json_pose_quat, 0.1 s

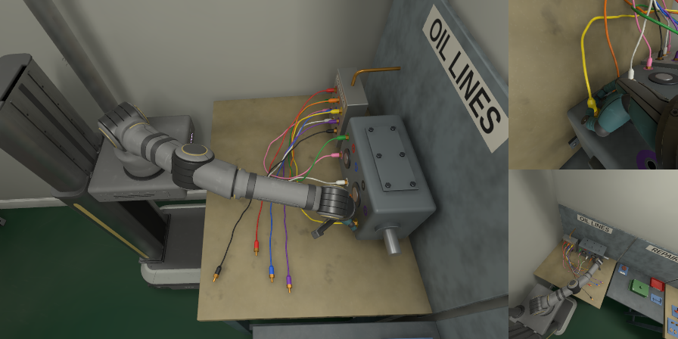R 656 -221 44, 57 -36 -73, -4 88 -47, 1, tips 16 29 89, 16 49 91, 6 37 53. Base. Camera 431 -516 810, -5 54 -84, 100 -1 -7
{"arm": {"position": [0.656, -0.221, 0.044], "rotation": [0.288, -0.090, 0.927, -0.225], "gripper": 0.001, "thumb": [0.016, 0.029, 0.089], "index": [0.016, 0.049, 0.091], "middle": [0.006, 0.037, 0.053]}, "base": [0.000, 0.000, 0.000]}

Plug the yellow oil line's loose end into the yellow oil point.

{"arm": {"position": [0.661, -0.222, 0.046], "rotation": [0.291, -0.086, 0.926, -0.226], "gripper": 0.000, "thumb": [0.016, 0.038, 0.085], "index": [0.017, 0.039, 0.086]}}
